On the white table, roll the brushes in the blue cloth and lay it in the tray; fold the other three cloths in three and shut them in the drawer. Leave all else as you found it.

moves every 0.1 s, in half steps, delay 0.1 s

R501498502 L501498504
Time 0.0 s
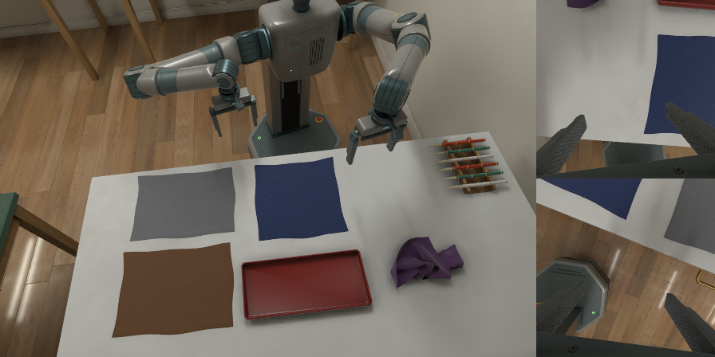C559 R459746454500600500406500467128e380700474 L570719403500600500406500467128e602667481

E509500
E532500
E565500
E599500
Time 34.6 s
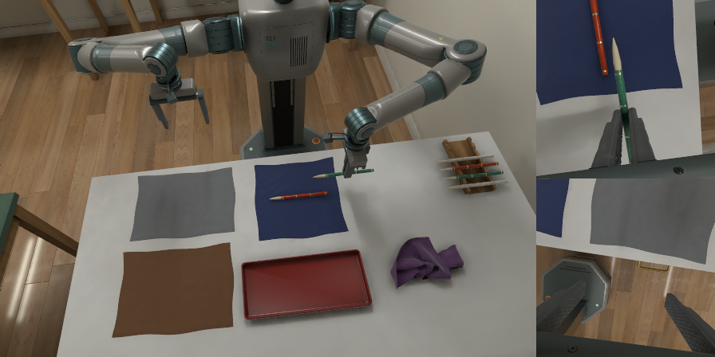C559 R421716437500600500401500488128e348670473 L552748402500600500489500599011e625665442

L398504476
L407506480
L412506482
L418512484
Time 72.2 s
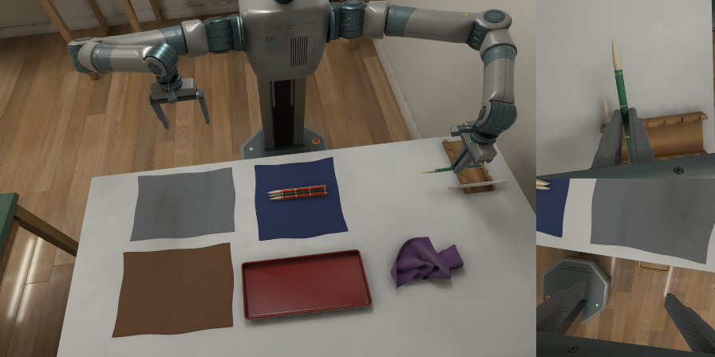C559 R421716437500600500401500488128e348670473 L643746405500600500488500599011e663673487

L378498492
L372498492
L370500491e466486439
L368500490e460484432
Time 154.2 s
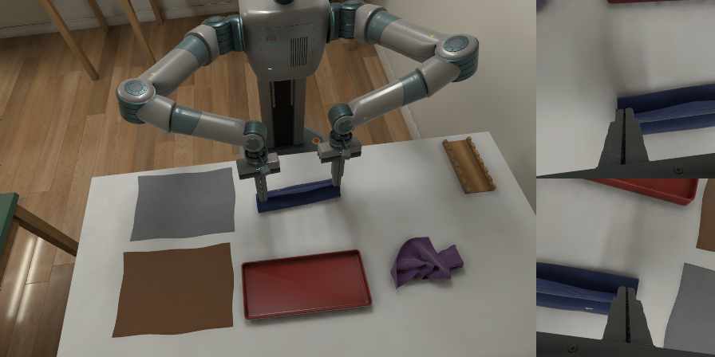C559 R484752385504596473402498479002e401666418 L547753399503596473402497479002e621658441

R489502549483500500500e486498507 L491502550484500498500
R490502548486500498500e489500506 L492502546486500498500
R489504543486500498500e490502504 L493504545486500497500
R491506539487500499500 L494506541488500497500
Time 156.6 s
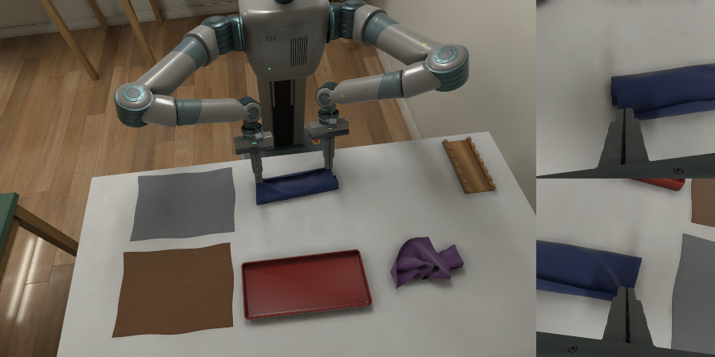C559 R480757403506588453402496480002e397671419 L543758417505588453402495480002e615662436

hold
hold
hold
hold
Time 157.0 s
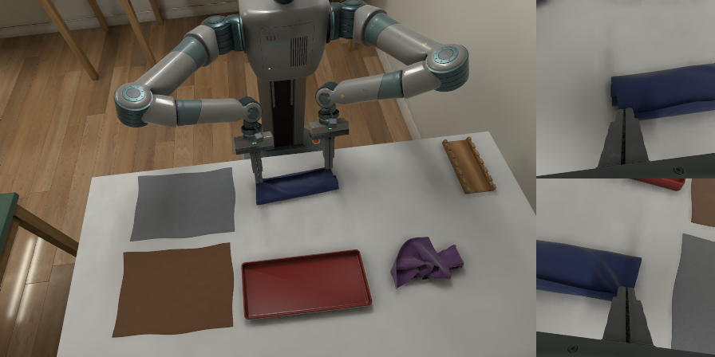C559 R480757403506588453402496480002e397671419 L543758417505588453402495480002e615662436

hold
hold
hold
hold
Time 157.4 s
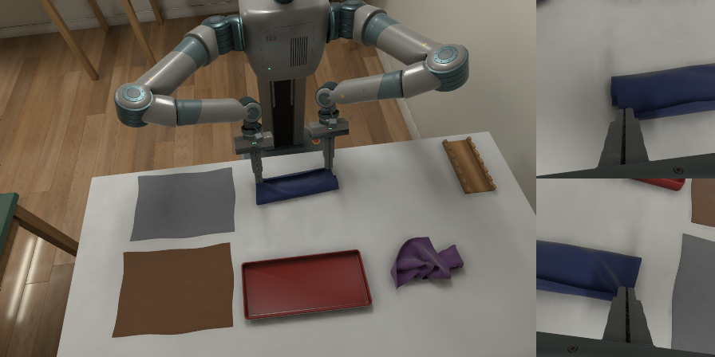C559 R480757403506588453402496480001e397671419 L543758417505588453402495480002e615662436

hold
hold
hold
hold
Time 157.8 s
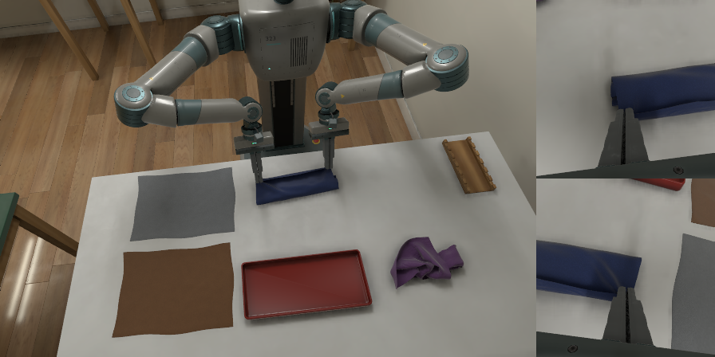C559 R480757403506588453402496480002e397671419 L543758417505588453402495480002e615662436

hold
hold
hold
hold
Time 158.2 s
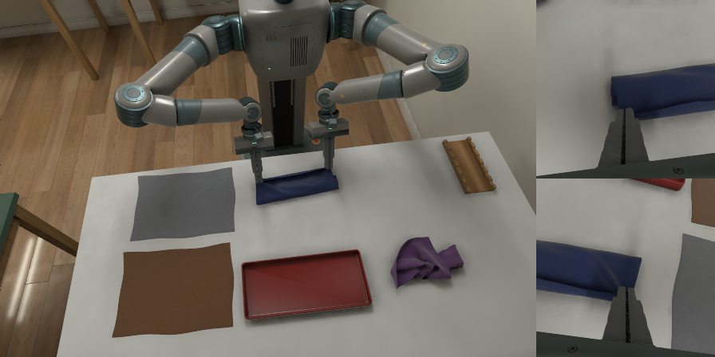C559 R480757403506588453402496480002e397671419 L543758417505588453402495480002e615662436

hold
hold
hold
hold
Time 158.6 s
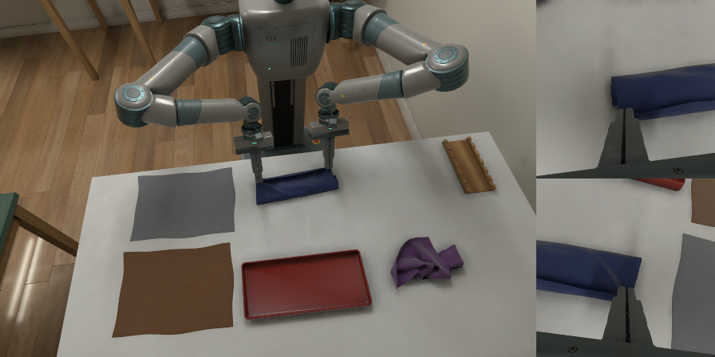C559 R480757403506588453402496480002e397671419 L543758417505588453402495480002e615662436

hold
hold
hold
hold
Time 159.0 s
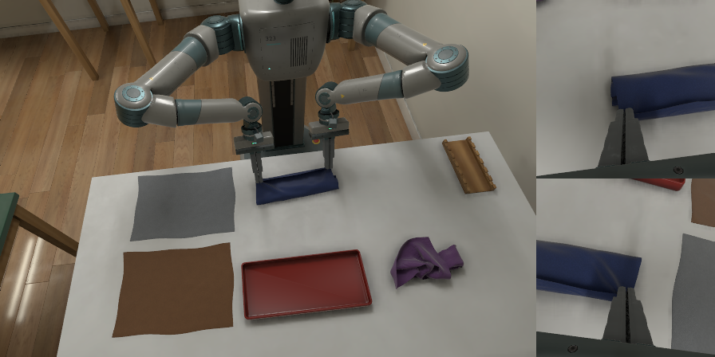C559 R480757403506588453402496480002e397671419 L543758417505588453402495480002e615662436

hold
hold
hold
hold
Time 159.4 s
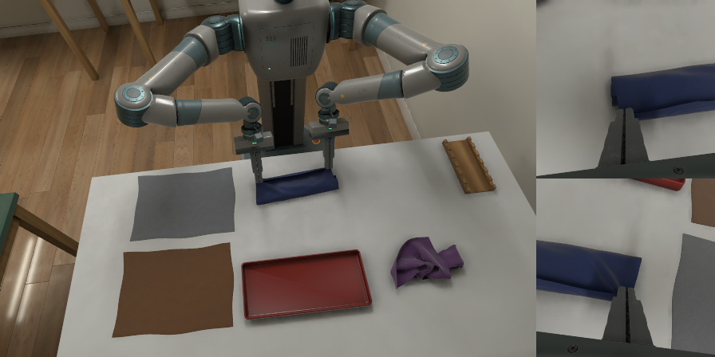C559 R480757403506588453402496480002e397671419 L543758417505588453402495480002e615662436

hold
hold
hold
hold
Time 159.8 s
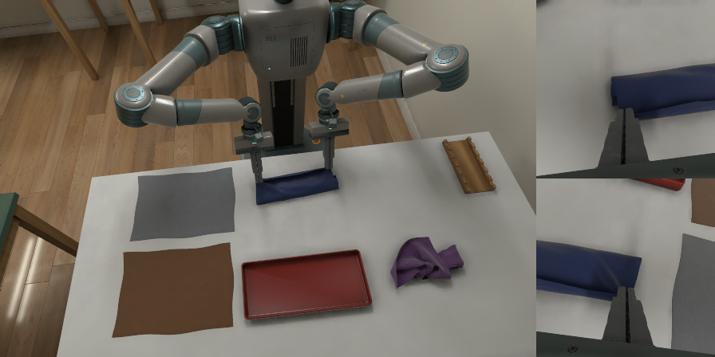C559 R480757403506588453402496480002e397671419 L543758417505588453402495480002e615662436

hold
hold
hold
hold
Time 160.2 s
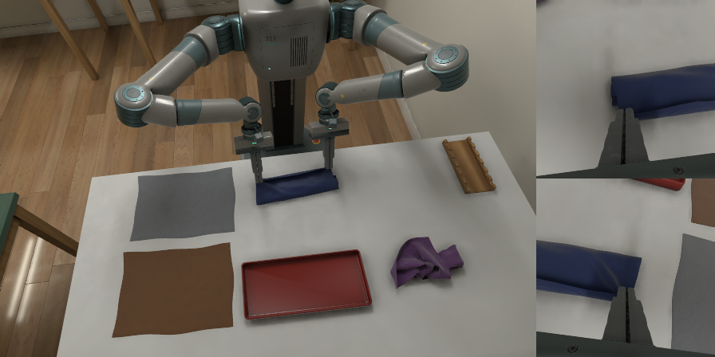C559 R480757403506588453402496480001e397671419 L543758417505588453402495480002e615662436

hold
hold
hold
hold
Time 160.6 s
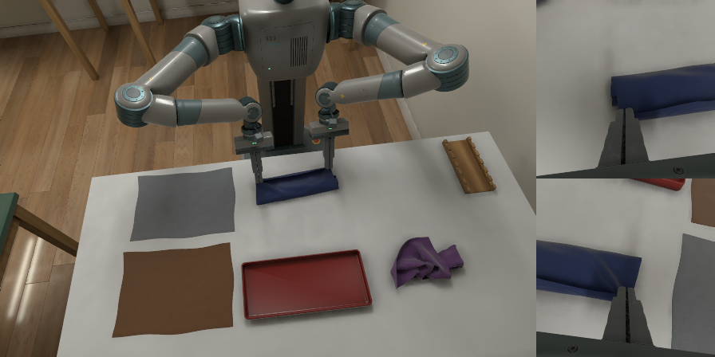C559 R480757403506588453402496480001e397671419 L543758417505588453402495480002e615662436

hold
R497504501 L501504503
R497512501 L503512503
R499518502 L502518505
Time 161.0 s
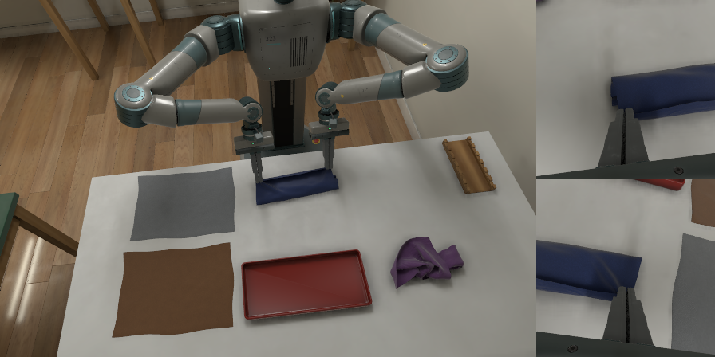C559 R480758403506588453402496480001e397671419 L543758417505588453402495480002e615663436

R499522504 L500522504
R499520504 L500520504
R497518503499500502510 L500516504500498500510
R496510500499500502507 L505510504500498500507
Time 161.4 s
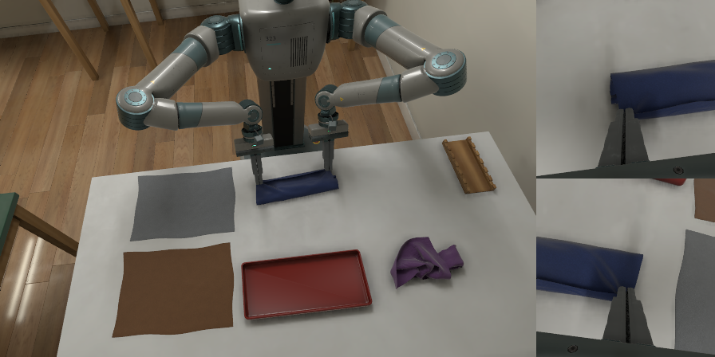C559 R480761403506588453402496480001e398674419 L543761417505588453402495480002e615665435

R494504500500500500512 L507504505500500500509
R493500501500500500500 L509502506
R493500501 L509500506
R493498501
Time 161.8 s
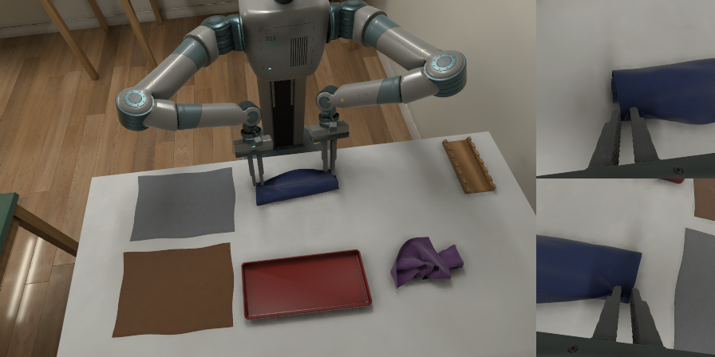C559 R479762403506588453402496480016e396675419 L544762417505588453402495480016e616667436

L506498502
hold
hold
hold
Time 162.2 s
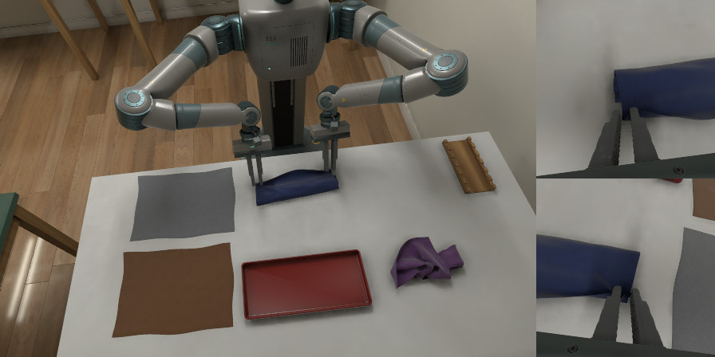C559 R478762403506588453402496480016e396675419 L545762417505588453402495480016e617667436

hold
L499498502
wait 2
R500492506503502499503 L501492507503500499500
R497482512507506499505 L501484513506500500503
R496472516510508497500e493472508 L501474518510500502500e506468513
R494466519512510496503 L502468522512500503500
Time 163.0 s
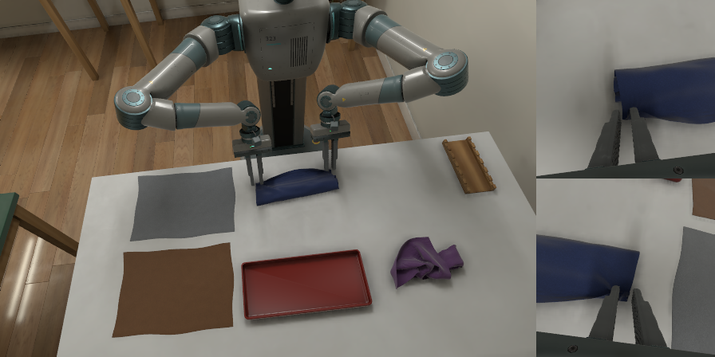C559 R478761404505589455402497481021e395673420 L545761418505589455402496480019e617664437

R495466517512512496500 L504466521513500501500
R496468516515514495503 L506466517513500501500
R501472509515516495500 L511466511513500501500
R507476505515518495503 L513468505513500501503
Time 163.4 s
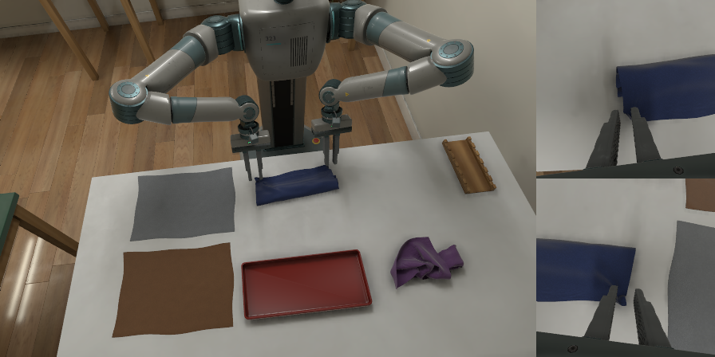C559 R477756406505592461401500488027e393668422 L545756421505592461402496480019e619658440

R513478501513520494500 L519468501513500501500
R520478497513522494504 L524466499513502501500
R526480495512526492500 L530466499513504501500
R530480495512528492503 L536466497513504501500
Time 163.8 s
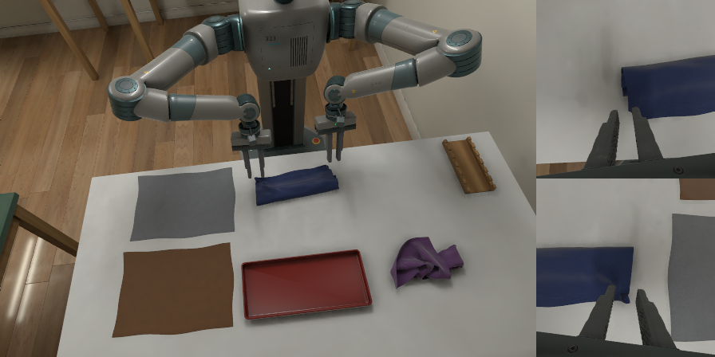C559 R479752406504595468400504499034e395666421 L548751421504595468402497480022e625654445

R535482493512530492500 L541468495513506501500
R540482492514532493504 L543468494513506501500
R544484492514534493500e544490481 L548466493511506500500e544482546
R547484491512534492503 L548466493511506500503
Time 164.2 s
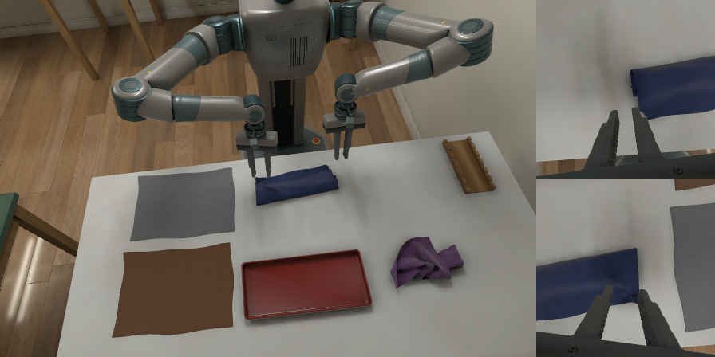C559 R484750404503597474402507517041e401665418 L555746420503597474401498483022e632651452

R547486491512536492500 L551466492511506500500
R545486490511536494503 L551468492511508500500
R545488490511536494500 L551468492512508498500
R545490490509536495503 L549470492510508497500
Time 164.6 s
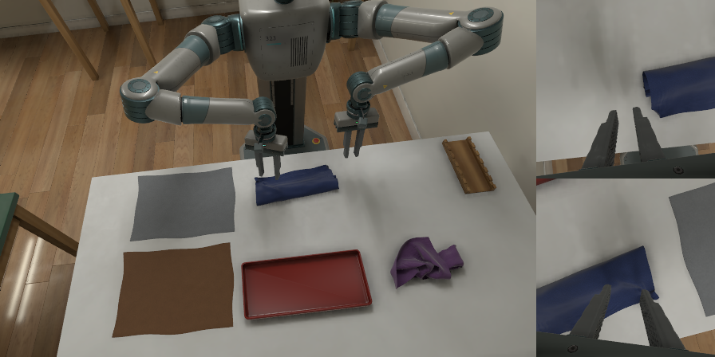C559 R492748402502598480407509536047e408664416 L563741418502598480401499487025e639650459

R542494491509536495500 L547470491509506499500
R539494494509534495503 L544470492509506499500
R535496494509534495500 L544470492509506499500
R533498494509534495503 L544470492509506499500
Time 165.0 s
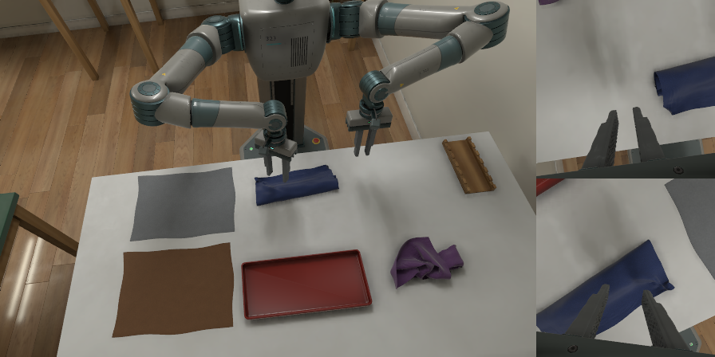C559 R499747401501599485416509554053e415664413 L571736417501599485400500491025e644650465

R533500494508536497500e537502489 L544470492507506499500
R535502494508538497503e537504489 L545470490506506500503
R535504494508540497500e539502490 L547470491506508500500
R535504494508540497503 L548470489508508501500
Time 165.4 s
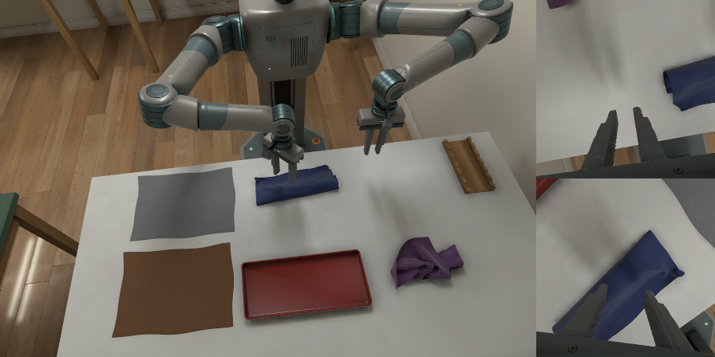C559 R504747400501599490429508570059e421665411 L578732415501599490400500494028e647650469

R535506494508540497500 L548470489509508499500e510496517
R535506494508540497503 L548470489507508499500
R533506494505540498500 L548470489507508499500
R530506495505538498500 L545472490506506500500
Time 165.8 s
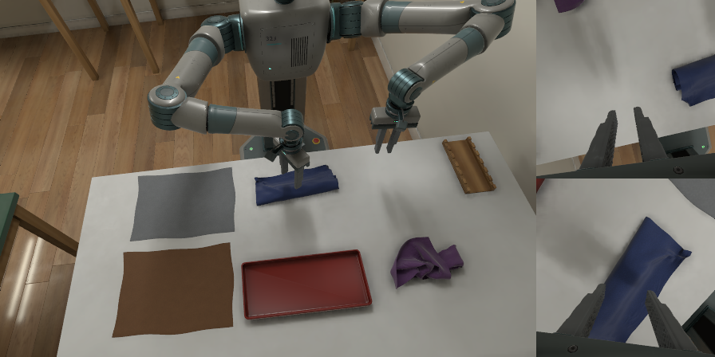C559 R510748398500600494447505585065e427665410 L586727413500600494400500499028e650650473

R529506497504536500500 L543472489506506500500
R527506496504534500504 L539474490504506500503
R525506497504530500500 L536476491504506500500
R520506497504528500500 L531480493504506500500
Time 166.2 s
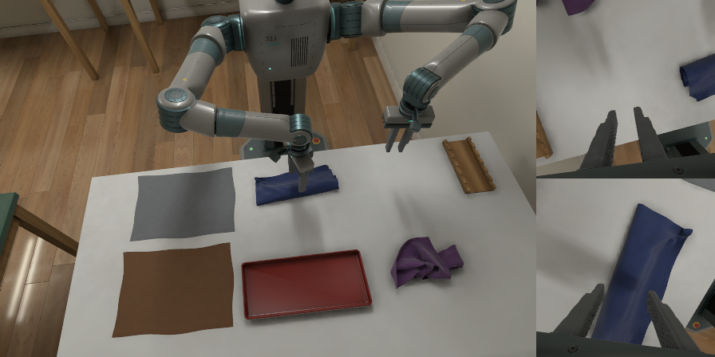C559 R515749398500600497465502594069e433667409 L593723411499600497400499503031e651650475

R516504498504524500500 L526484495
R513502499503518499500 L519486495503504499500
R509500499501512498500 L512490498
hold
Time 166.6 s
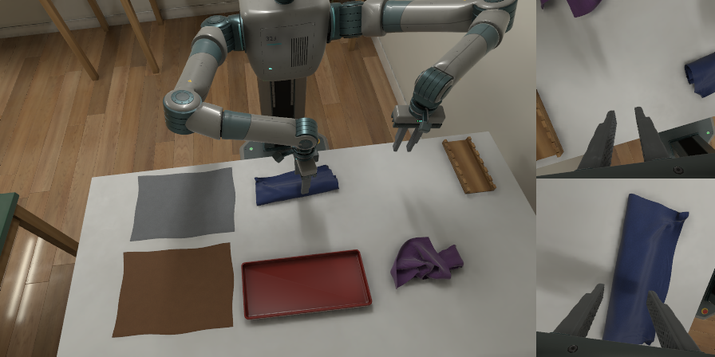C559 R518750397499600500477500597069e435667408 L597721410499600500400499505031e652651476

hold
hold
R497498501500500500500
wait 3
R497498503
L496496500
hold
hold
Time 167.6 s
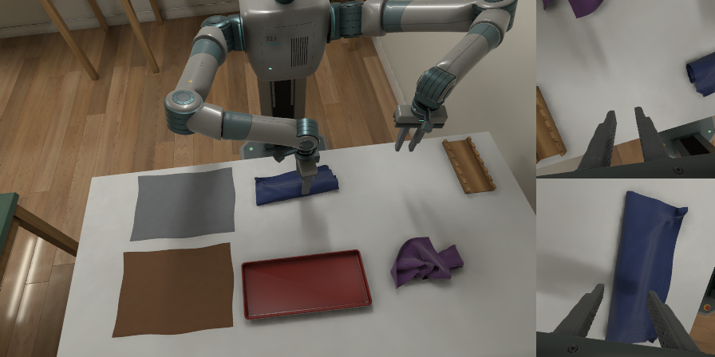C559 R518750397500600500479500598069e435668408 L598721410500600500400500506031e652650476

L497498503
R497500501
hold
R497502501500500500503
R497510503
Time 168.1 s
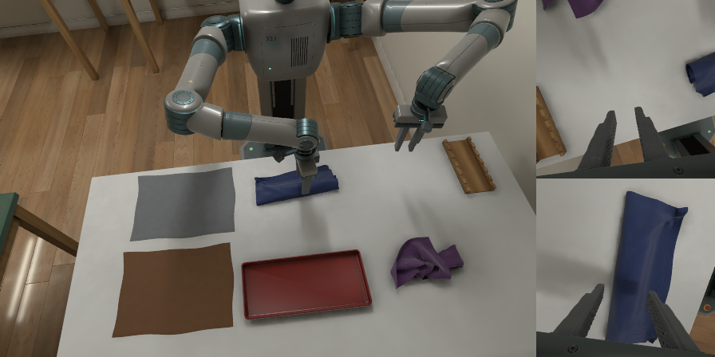C559 R518751397500600500479500598072e435668408 L598721410500600500400500506031e652650476

R496518505
R498526506
R498528506
R498528506
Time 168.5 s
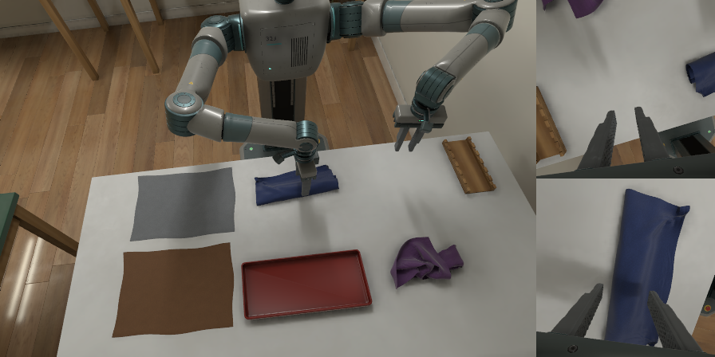C559 R518754397500600500479500598072e435670408 L598721410500600500400500506031e652650476

R498528506
R497526503
R497524501
R497524501
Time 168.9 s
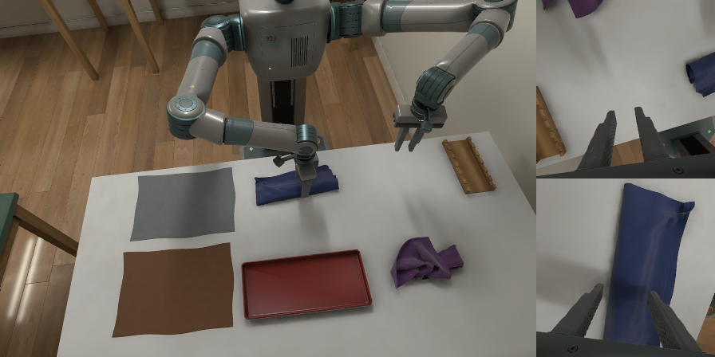C559 R518759397500600500479500598072e436673408 L598721410500600500400500506031e652650476

R497522501
R499522502
R499520502
R499520502
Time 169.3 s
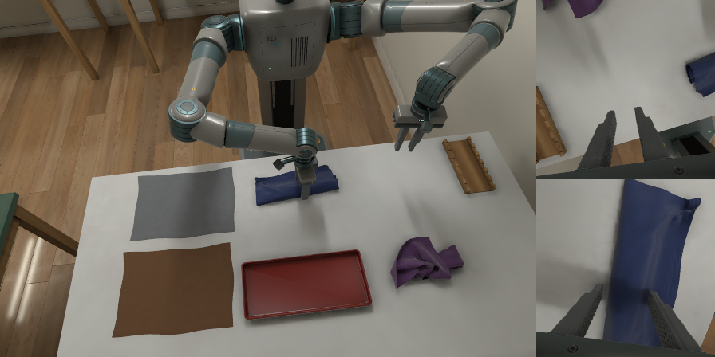C559 R518763397500600500479500598072e436675407 L598721410500600500400500506031e652650476

R497516501
R497512501
R497508501
hold
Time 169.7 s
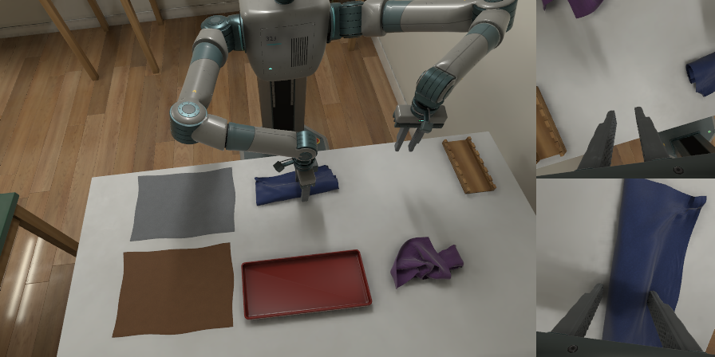C559 R518765397500600500479500598072e436677407 L598721410500600500400500506031e652650476

hold
hold
hold
R499498504500500500496
hold
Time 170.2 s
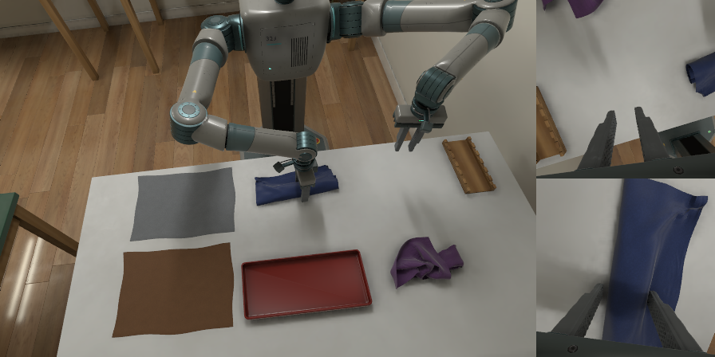C559 R518765397500600500479500598068e436677407 L598721410500600500400500506031e652650476

R498498506500500500496
hold
hold
R497498503500500500496
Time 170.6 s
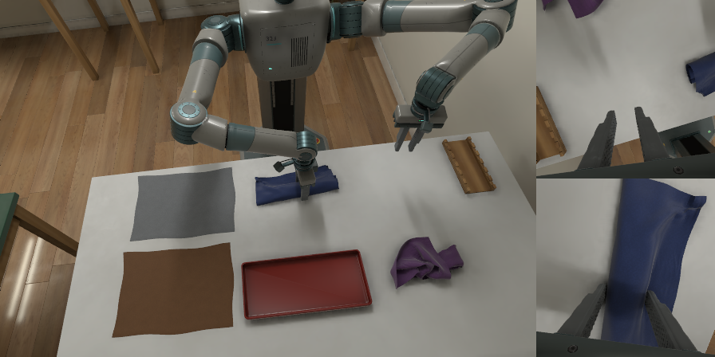C559 R518765398500600500479500598064e436677407 L598721410500600500400500506031e652650476

hold
R499498504500500500496
R498498506
R498498506500500500496
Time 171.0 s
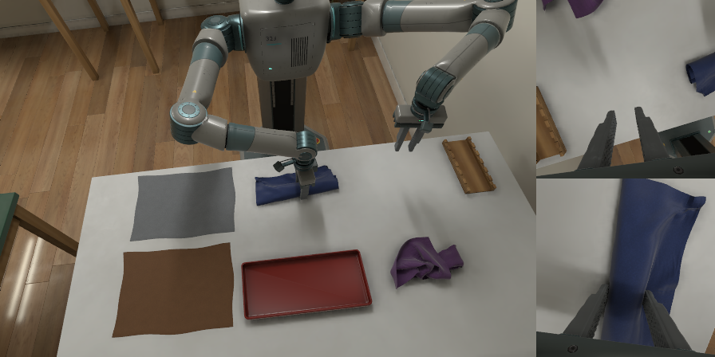C559 R518765398499600500479500598056e436677407 L598721410500600500400500506031e652650476

hold
hold
R497500501498500499496
hold
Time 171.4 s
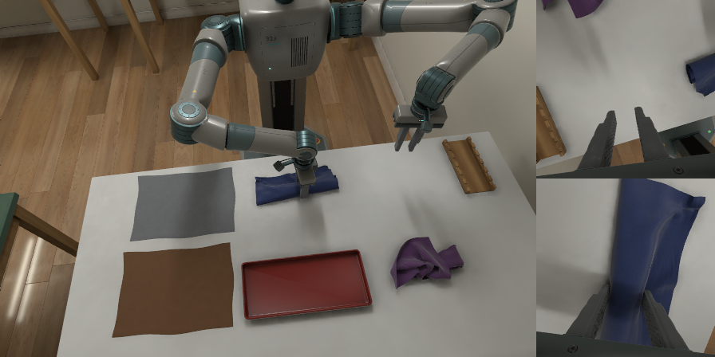C559 R518765398499600500479500598049e436677407 L598721410500600500400500506031e652650476

R497498501500500500497
hold
R497498501500500500496
hold
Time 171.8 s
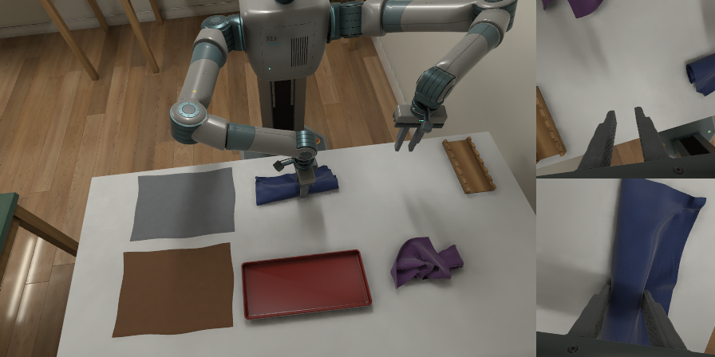C559 R518765398499600500479500598049e436677407 L598721410500600500400500506031e652650476

hold
hold
hold
R499500502500500500496
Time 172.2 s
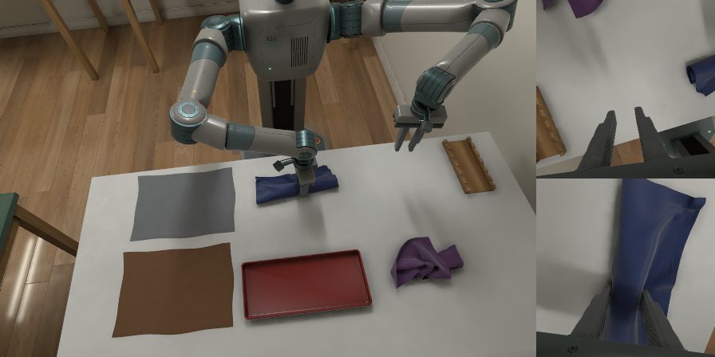C559 R518765398499600500479500598045e436677407 L598721410500600500400500506031e652650476

hold
R499500502501500498496
hold
R497498501500500500496
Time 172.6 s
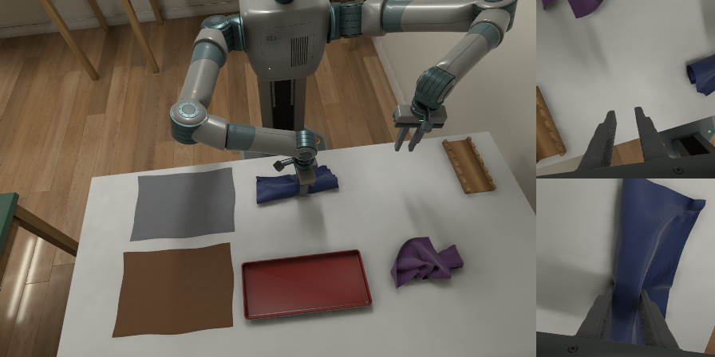C559 R518765398500600500479500598038e436677407 L598721410500600500400500506031e652650476

Re504498500
hold
hold
hold
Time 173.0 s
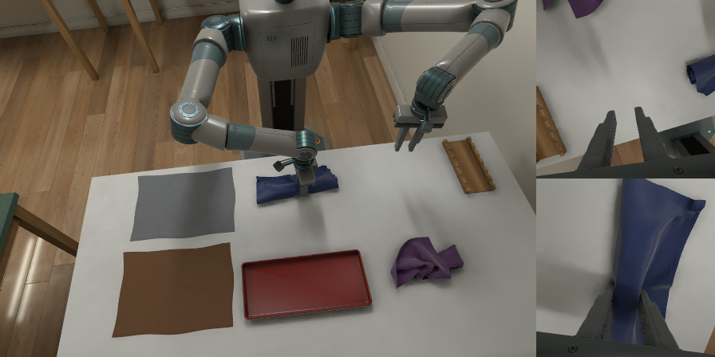C559 R518765398499600500479500598038e436676407 L598721410500600500400500506031e652650476

R497496501
R497492501
R498486499
R500482500
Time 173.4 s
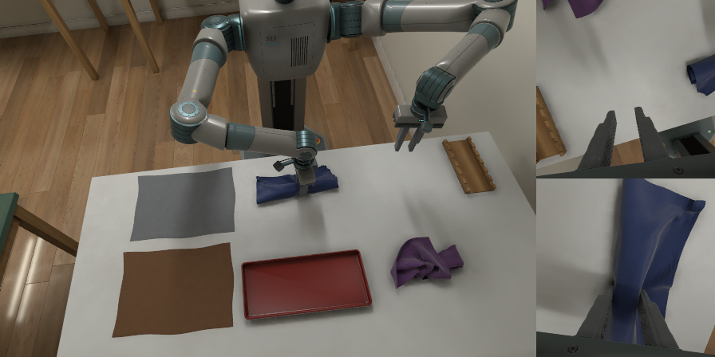C559 R518765398499600500479500598037e436676407 L598721410500600500400500506031e652650476

R500480500498500499506
R498480499
R497478497501500498506
R496474494501502498506
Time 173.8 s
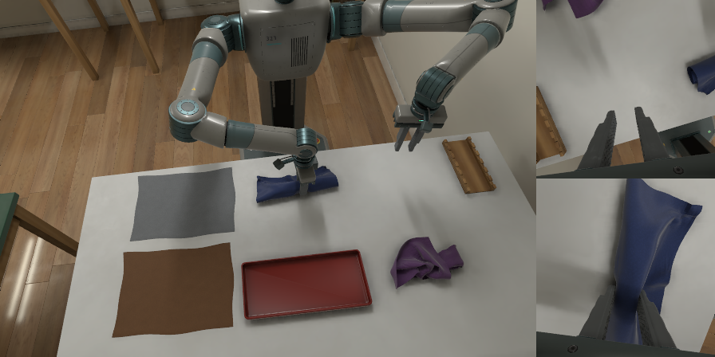C559 R518762398500600500479500598032e436674407 L598721410500600500400500506031e652650476

R495470491500502500506
R495466491500502500506
R492462488500504500506
R491458485500504500506
